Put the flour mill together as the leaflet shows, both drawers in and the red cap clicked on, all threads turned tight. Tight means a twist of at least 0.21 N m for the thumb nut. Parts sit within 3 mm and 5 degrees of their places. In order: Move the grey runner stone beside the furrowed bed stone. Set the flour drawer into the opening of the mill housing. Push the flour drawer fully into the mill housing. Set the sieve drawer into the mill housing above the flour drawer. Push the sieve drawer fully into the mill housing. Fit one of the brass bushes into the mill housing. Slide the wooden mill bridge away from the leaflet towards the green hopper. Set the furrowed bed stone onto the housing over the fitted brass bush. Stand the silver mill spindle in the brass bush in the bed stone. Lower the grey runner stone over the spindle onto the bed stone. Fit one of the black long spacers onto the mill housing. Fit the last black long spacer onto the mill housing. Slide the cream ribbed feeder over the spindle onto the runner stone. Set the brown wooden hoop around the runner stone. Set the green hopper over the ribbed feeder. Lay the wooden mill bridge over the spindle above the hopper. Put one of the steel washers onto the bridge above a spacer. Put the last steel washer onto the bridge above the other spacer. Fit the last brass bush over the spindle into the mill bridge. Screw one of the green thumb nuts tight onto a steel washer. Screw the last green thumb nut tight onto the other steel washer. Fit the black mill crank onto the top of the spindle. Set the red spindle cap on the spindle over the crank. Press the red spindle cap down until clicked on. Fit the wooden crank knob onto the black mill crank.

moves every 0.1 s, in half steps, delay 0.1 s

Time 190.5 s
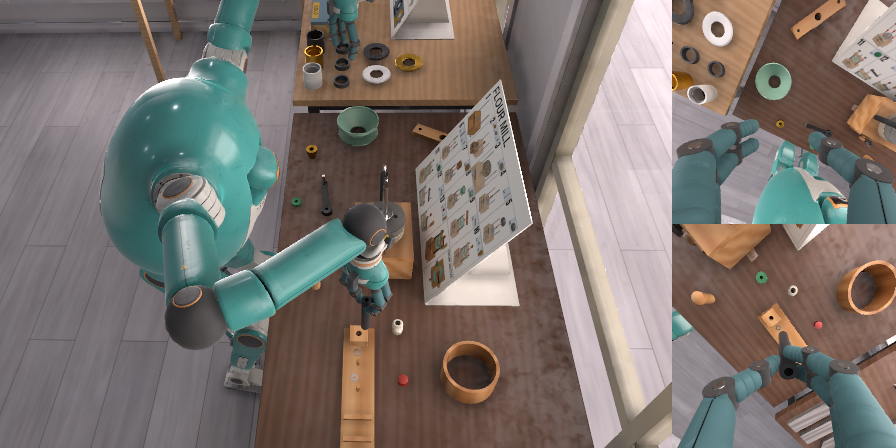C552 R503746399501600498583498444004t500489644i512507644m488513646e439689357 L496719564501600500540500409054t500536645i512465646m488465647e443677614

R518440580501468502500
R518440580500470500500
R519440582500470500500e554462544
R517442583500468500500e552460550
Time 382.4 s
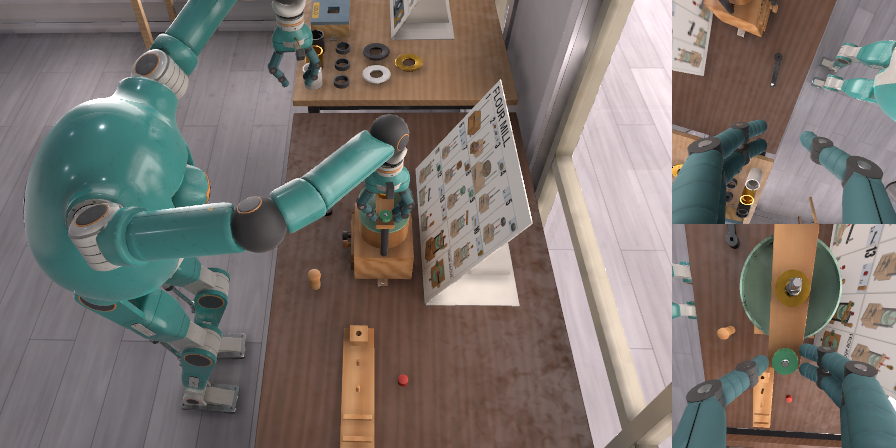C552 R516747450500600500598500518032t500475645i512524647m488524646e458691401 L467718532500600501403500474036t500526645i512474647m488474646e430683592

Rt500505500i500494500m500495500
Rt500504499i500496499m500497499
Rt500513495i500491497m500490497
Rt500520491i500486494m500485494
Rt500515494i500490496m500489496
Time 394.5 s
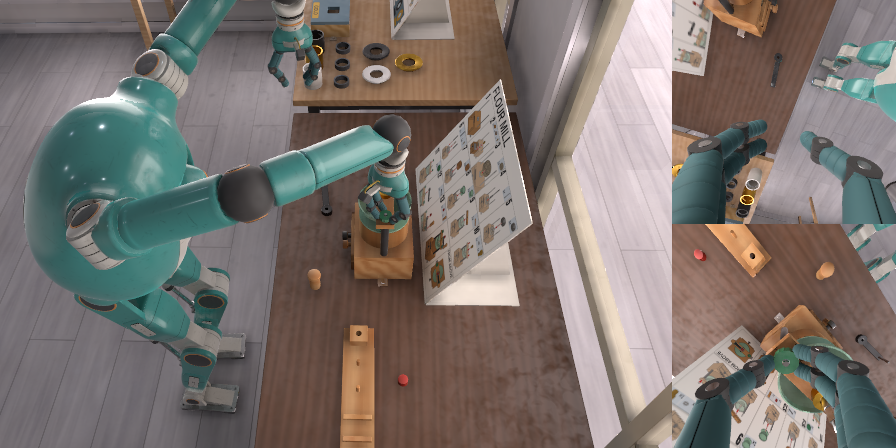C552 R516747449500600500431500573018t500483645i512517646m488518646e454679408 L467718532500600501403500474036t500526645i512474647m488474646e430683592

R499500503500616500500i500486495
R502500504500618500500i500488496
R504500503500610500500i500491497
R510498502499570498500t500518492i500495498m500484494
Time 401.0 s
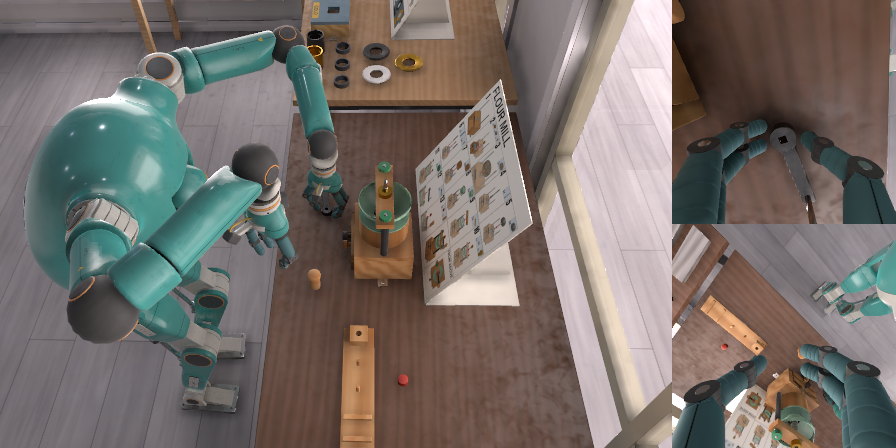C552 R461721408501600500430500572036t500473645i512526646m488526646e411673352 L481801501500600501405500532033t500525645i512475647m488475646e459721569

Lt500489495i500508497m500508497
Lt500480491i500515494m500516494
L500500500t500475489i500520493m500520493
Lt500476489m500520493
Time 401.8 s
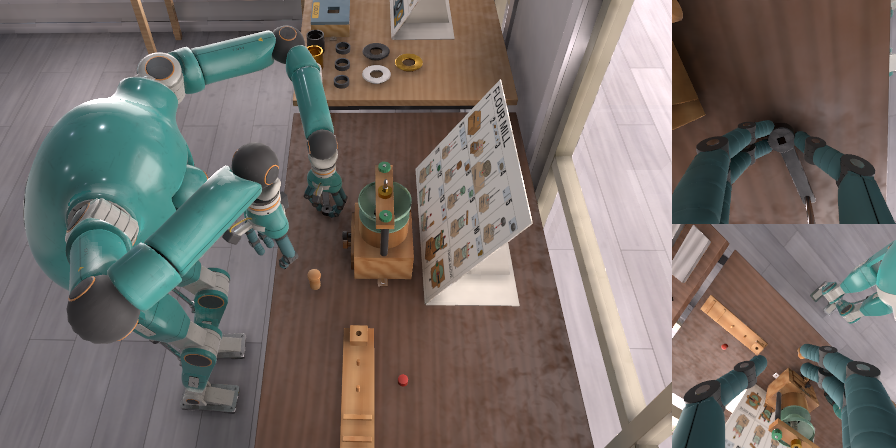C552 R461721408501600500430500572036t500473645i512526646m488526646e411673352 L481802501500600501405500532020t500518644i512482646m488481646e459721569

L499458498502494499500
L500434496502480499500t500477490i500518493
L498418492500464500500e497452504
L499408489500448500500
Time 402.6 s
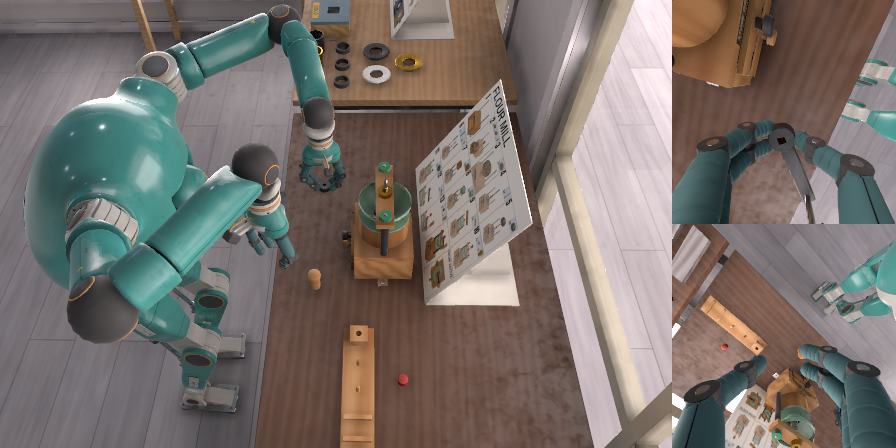C552 R461721408501600500430500572036t500473645i512526646m488526646e411673352 L481772498501600501404501473020t500518644i512482646m488481646e458706569

L505430475501426502500e503456476
L508434471500428500500
L509434469500428500500
L511434465500428500500
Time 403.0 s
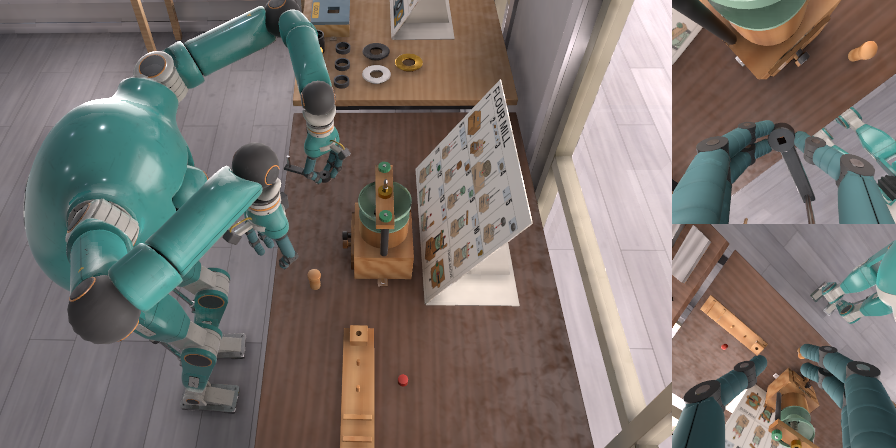C552 R461721408501600500430500572036t500473645i512526646m488526646e411674352 L482757492501600501433501426020t500518644i512482646m488481646e459698564

L515438463500428500500
L519440463500428500500
L523442461500428500500
L527444460500426500500e500458446
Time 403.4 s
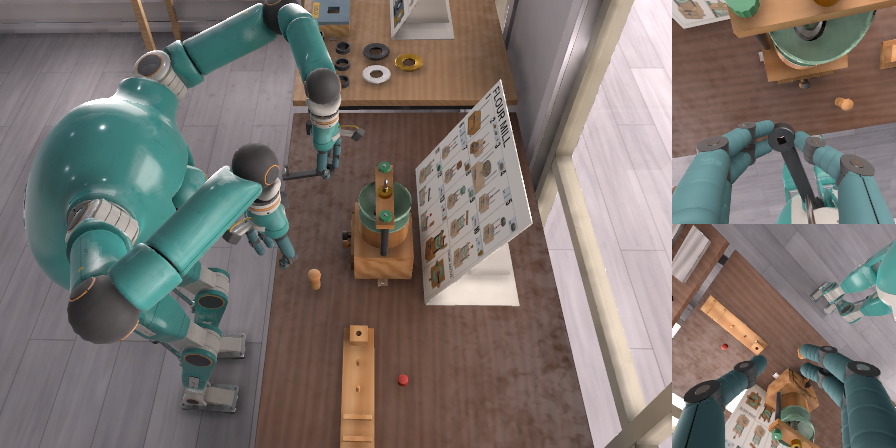C552 R461721408501600500430500572036t500473645i512526646m488526646e411673352 L485744484501600501481501402020t500518644i512482646m488481646e460690556

L531446460500426500500
L536448461500428500500
L542454463500428500500
L551458463500428500500
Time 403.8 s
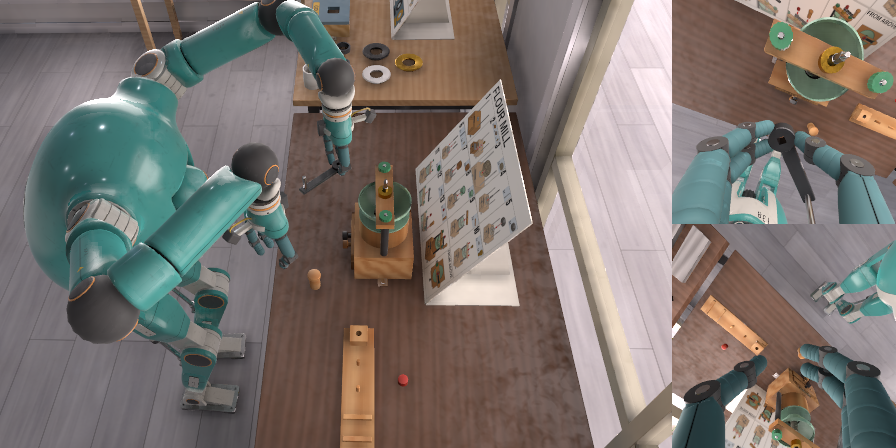C552 R461721408501600500430500572036t500473645i512526646m488526646e411673352 L492732475500600501535501406020t500518644i512482646m488481646e460683544

L556462465500428500500t500479490i500517493
L566472471501434497500
L573482476501442497500e491498415
L569502485499450498500e494506422
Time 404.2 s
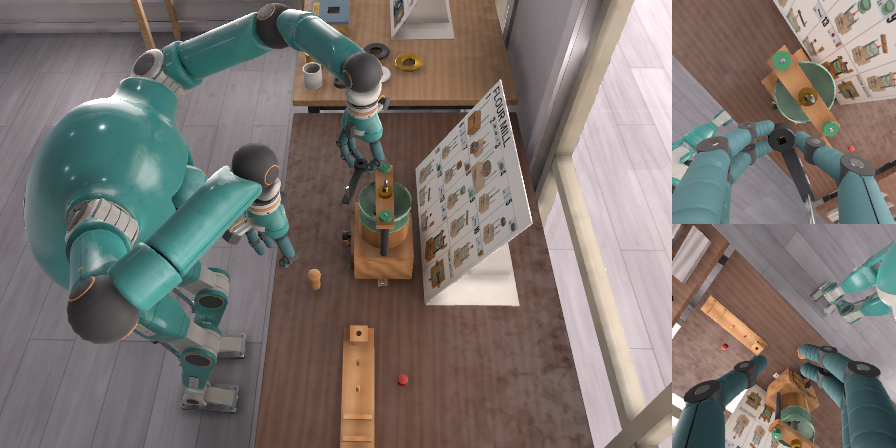C552 R461721408501600500430500572036t500473645i512526646m488526646e411673352 L503725469500600501573501432020t500518644i512482646m488481646e460680528

L560518494499458498500
L544530502499474498500
L527532504501488497500
L513520503
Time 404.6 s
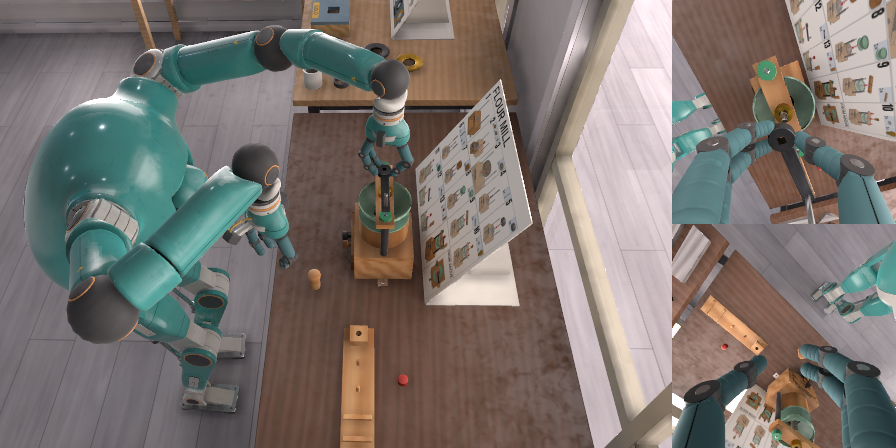C552 R461721408501600500430500572036t500473645i512526646m488526646e411673352 L516729467500600501591500458020t500518644i512482646m488481646e459684514

L504508500
hold
hold
L498506505496500502500
L497514508493500504500
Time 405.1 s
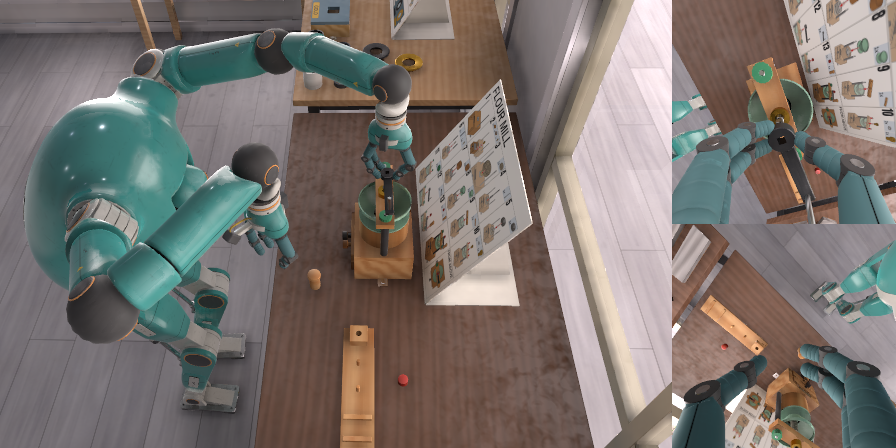C552 R461721408501600500430500572036t500473645i512526646m488526646e411673352 L517731467501600502591500459020t500518644i512482646m488481646e460686513

L496516506
L499516503
L500514500
L500514500
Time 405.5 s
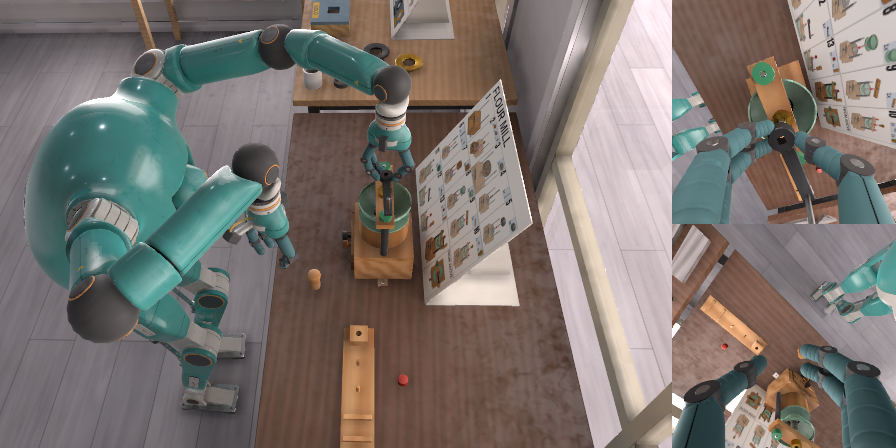C552 R461721408501600500430500572036t500473645i512526646m488526646e411673352 L517734469499600499591500459020t500518644i512482646m488481646e461687518

L500512500
L500512500
L500510500
L500510500
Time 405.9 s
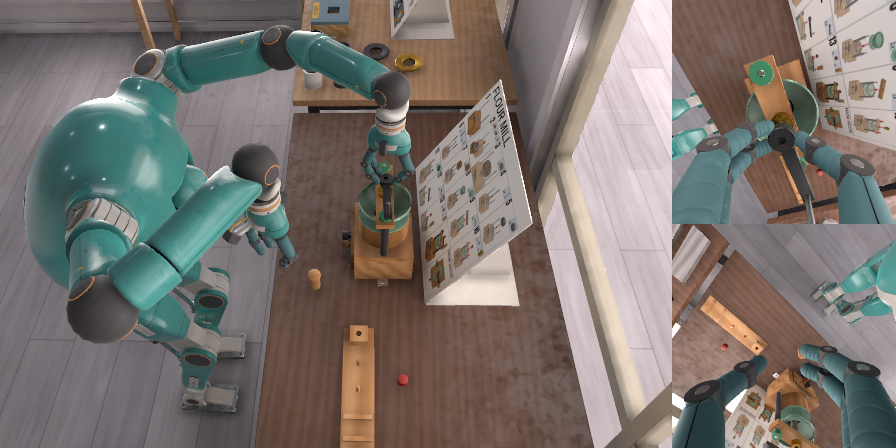C552 R461721408501600500430500572036t500473645i512526646m488526646e411673352 L517737468500600499591500459020t500518644i512482646m488481646e462688519

hold
hold
L500500500
hold
hold
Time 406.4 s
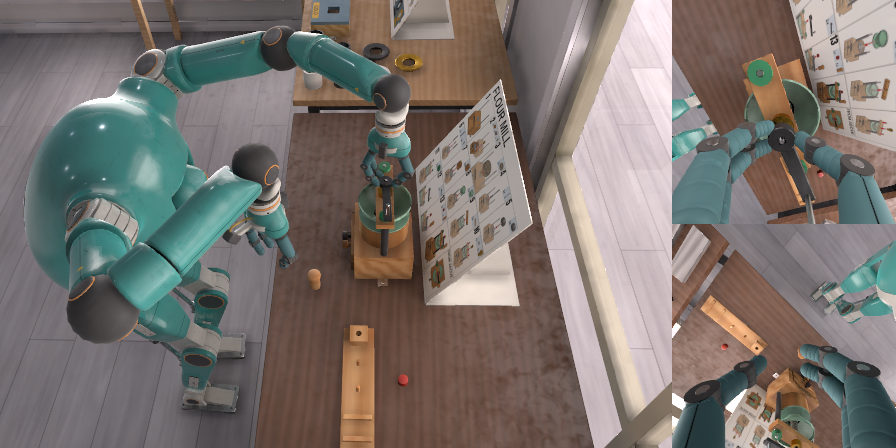C552 R461721408501600500430500572036t500473645i512526646m488526646e411673352 L517739468499600499591500459020t500518644i512482646m488481646e462688519

L500504500
L500508500
L501510502
L500508500
hold
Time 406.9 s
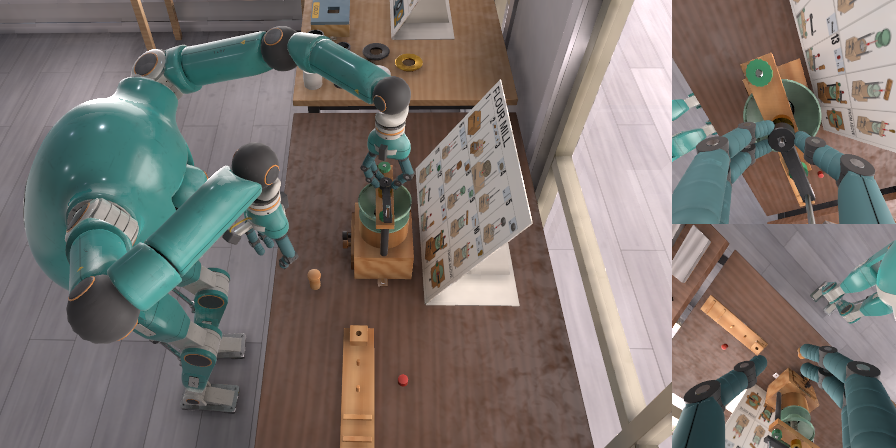C552 R461721408501600500430500572036t500473645i512526646m488526646e411673352 L517740468499600499591500459020t500518644i512482646m488481646e462689520

L500502500501500502500
Li500518493m500519492
hold
hold
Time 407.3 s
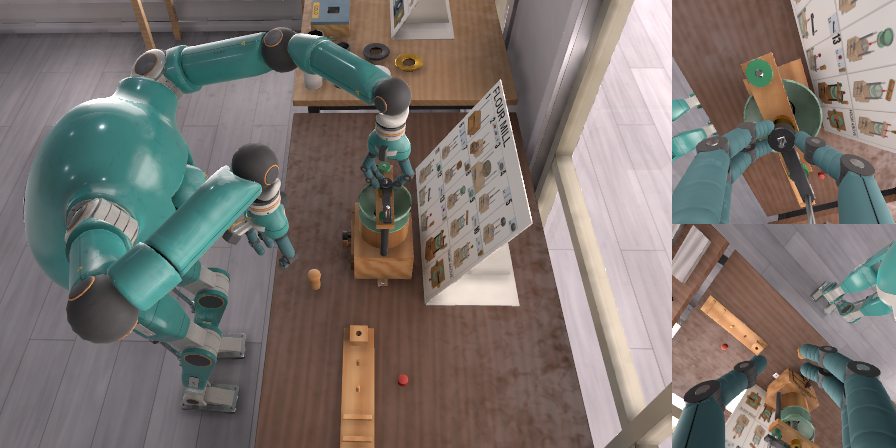C552 R461721408501600500430500572036t500473645i512526646m488526646e411673352 L517740468499600499591501459020t500518644i512482646m488481646e462689519

hold
L500500500t500483493i500514495m500515495
Lt500494498i500505499m500505499
Lt500501500i500499500m500499500
Lt500502500i500498500m500498500
Lt500503500i500497500m500497500
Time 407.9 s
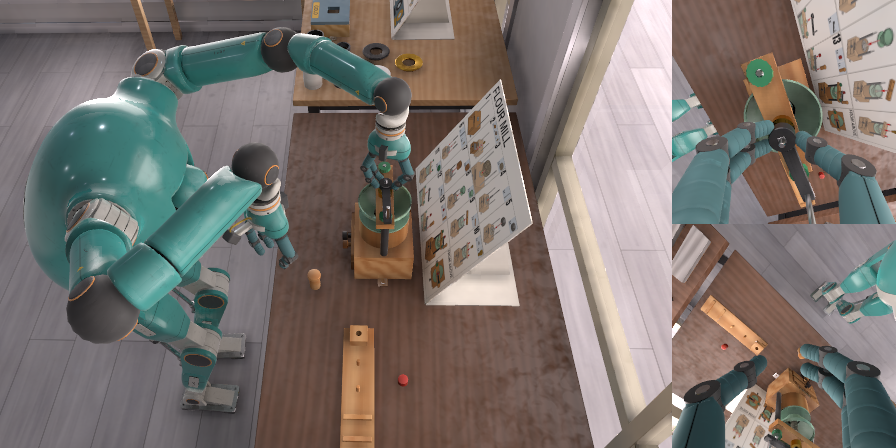C552 R461721408501600500430500572036t500473645i512526646m488526646e411673352 L517740469499600499591501459023t500520645i512481646m488480646e462689519

Lt500503500i500496500m500496500
Lt500507500i500493500m500493500
Lm500495500
hold
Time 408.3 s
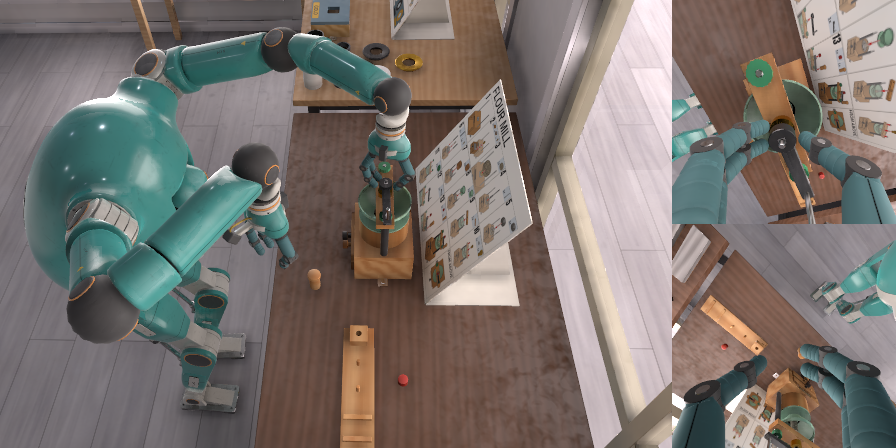C552 R461721408501600500430500572036t500473645i512526646m488526646e411673352 L517740469499600499591501459034t500526645i512475646m488474646e462689519

hold
Lm500499500
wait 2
R518502491500502500500t500501500i500499500m500499500 L500478500
R540506482500504500500t500506498i500496499m500496499 L495456507
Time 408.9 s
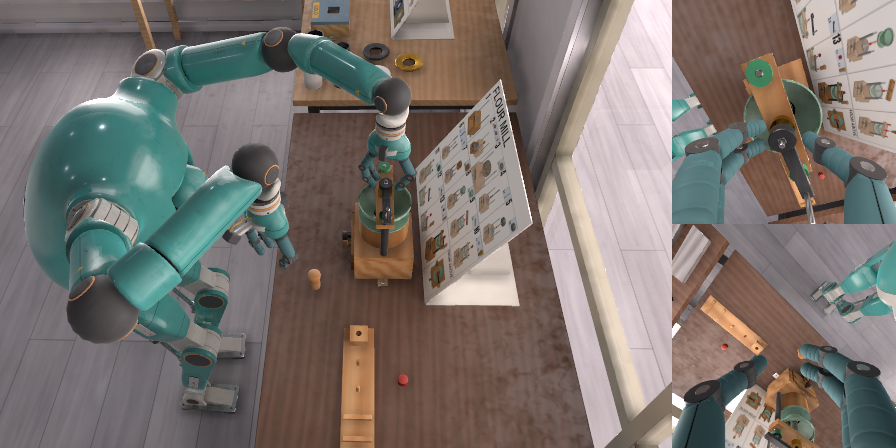C552 R462721407501600500430500572036t500473645i512526646m488526646e411673352 L517740469499600499591501459040t500529645i512472646m488472646e462689519

R557530476500510500500t500502500i500499500m500499500 L477444530500502500500
R569554472500518500500t500507498i500495499m500495499 L458444555500504500500
R571568471500524500500t500500501i500499500m500500501 L443452574500508500500
R568576470500526500500t500505499i500496499m500496499e531516509 L435464580501510502500
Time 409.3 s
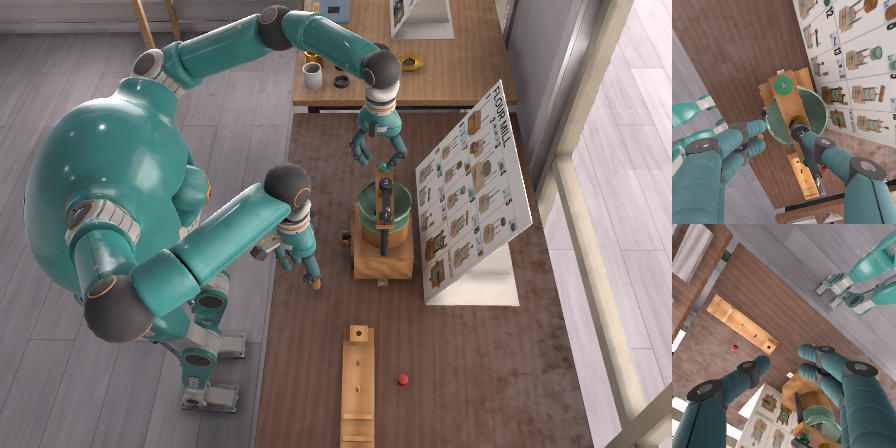C552 R475729402500600501438499578027t500478644i512522646m488523646e416675353 L511728477499600499590500457040t500529645i512472646m488472646e460682528

R566580471499528498500t500497501i500502501m500502501e535518511 L432472584501512502500
R566580471499528498500t500497501e536518513 L431474584501512502500
R566582471501530497500m500502501 L431474584501512502500
R564582472501530497500 L432476584501512502500e452484591
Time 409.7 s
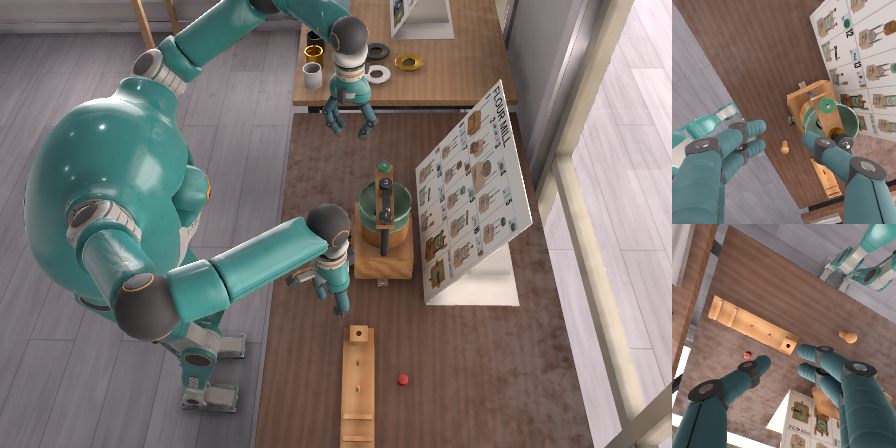C552 R489747395500600500456500590030t500476645i512523646m488523647e424679356 L496722495500600499586500449040t500529645i512472646m488472646e454675553

R562584473500528500500 L433478585503512501500e448488587
R564584472500528500500 L432478586503512501500e442494585
R565582474499530498500 L432482586501512502500
R564582472499530498500 L433486585501510502500
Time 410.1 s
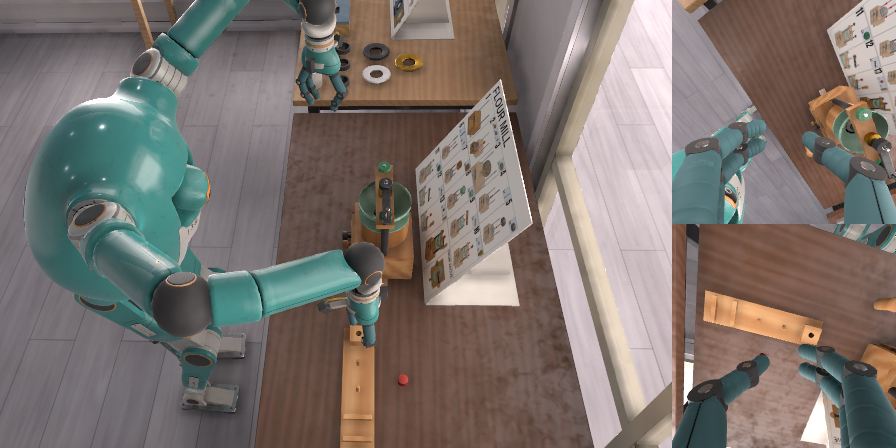C552 R501763390499600501473499596031t500475645i512524647m488524647e434686361 L483717511500600500582500443040t500529645i512472646m488472646e442672573

R567580473501526497500 L440494575501508502500
R564580472501522497500 L448502565501506502500
R559570475499518498500 L464510545501504502500
R550560479499514498500 L479512529
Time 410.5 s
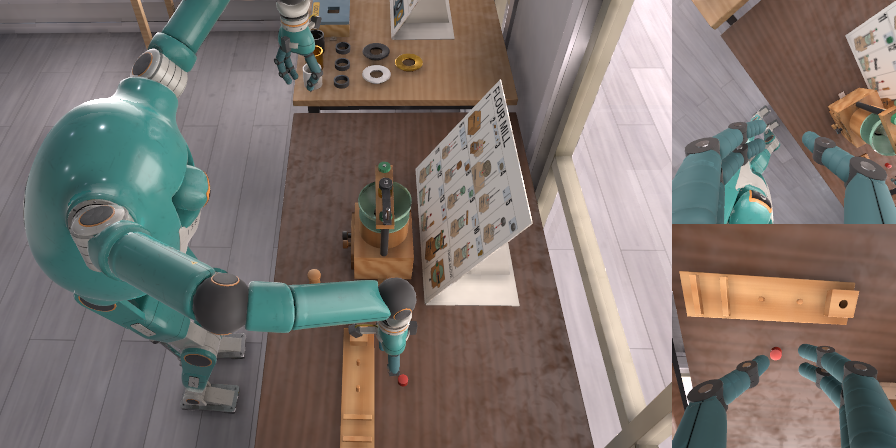C552 R516784383500600501495499600031t500475645i512524647m488524647e445698368 L469716529500600500578500438040t500529645i512472646m488472646e429676588

R536546486 L489510514
R522530491
R512512496
hold
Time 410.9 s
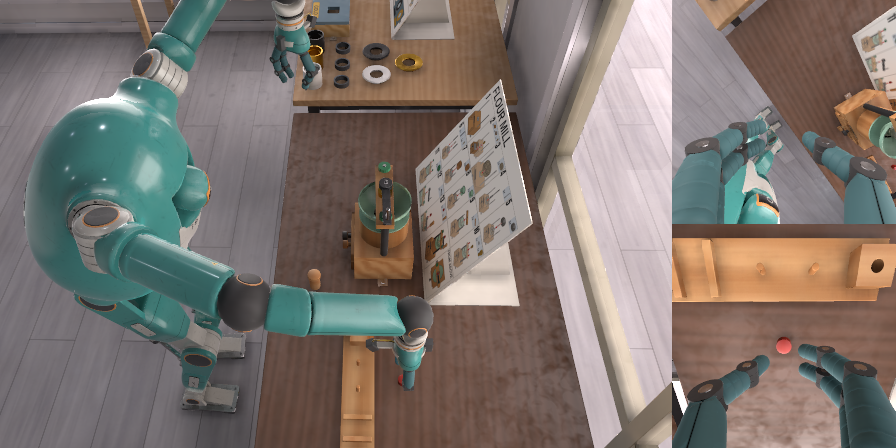C552 R523792380500600500499500600031t500475645i512524647m488524647e452709375 L467718532500600501578500437040t500529645i512472646m488472646e426678592

hold
hold
R497516499
R495532498498500501500
R495540498
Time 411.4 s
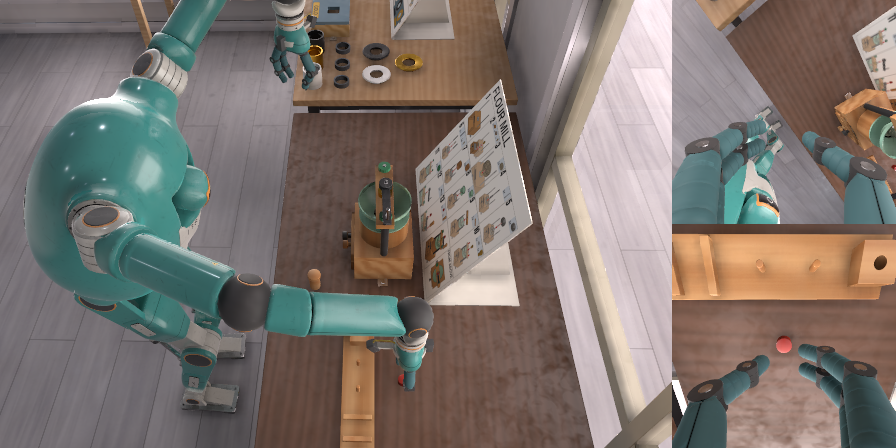C552 R523793380501600500499500600031t500475645i512524647m488524647e452710375 L467718532500600501578501437040t500529645i512472646m488472646e426677592

R500538500
R500532500
R500522500
hold
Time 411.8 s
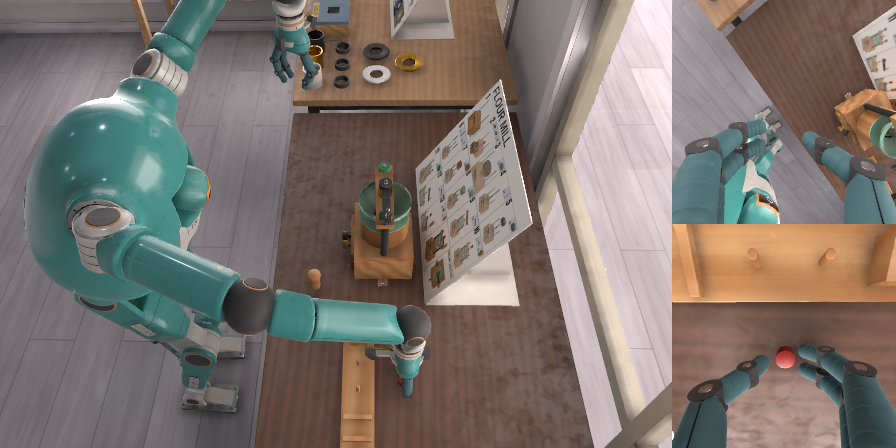C552 R523802380500600500499500600031t500475645i512524647m488524647e453715376 L467718532500600501578501437040t500529645i512472646m488472646e426678592

R500504500
hold
Rt500508500i500492500m500491500
Rt500512500i500488500m500488500
Rt500502500i500498500m500498500
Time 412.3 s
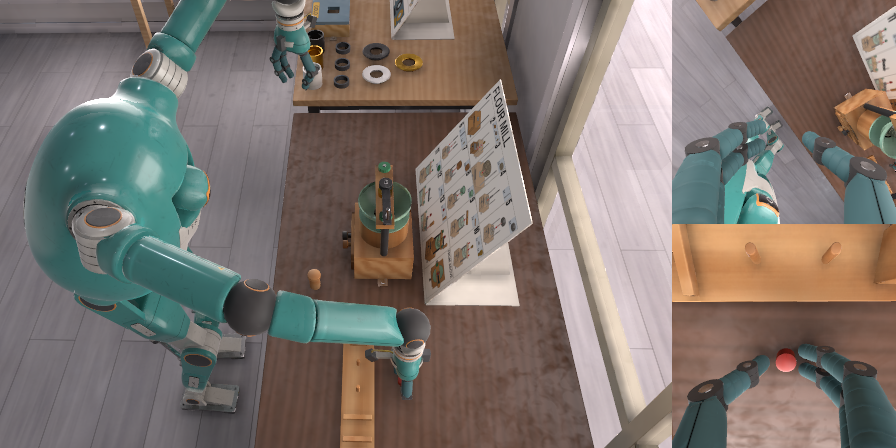C552 R523803379500600500499500600028t500477645i512522647m488522647e453716376 L467718532500600501578501437040t500529645i512472646m488472646e426677592

Rt500508497i500493498m500493498
Rt500515493i500489495m500489495
Rt500520491i500484494m500484494
Rt500517493
